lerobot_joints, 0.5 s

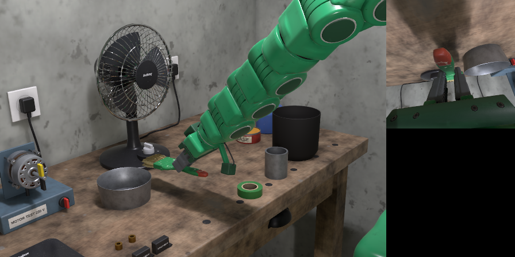R joints -39 5 -21 35 -18 -2 77, 560 259 86, 71 0 -70, -3 100 -3, 18. Camera -173 984 523, 65 -68 -32, -73 -68 -4
{"j1.pos": -38.8, "j2.pos": 4.7, "j3.pos": -20.7, "j4.pos": 35.0, "j5.pos": -17.9, "j6.pos": -1.8, "j7.pos": 76.8, "grip.pos": 20}

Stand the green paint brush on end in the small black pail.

{"j1.pos": -30.2, "j2.pos": 1.7, "j3.pos": -4.1, "j4.pos": 33.2, "j5.pos": -36.5, "j6.pos": 5.4, "j7.pos": 53.2, "grip.pos": 1}
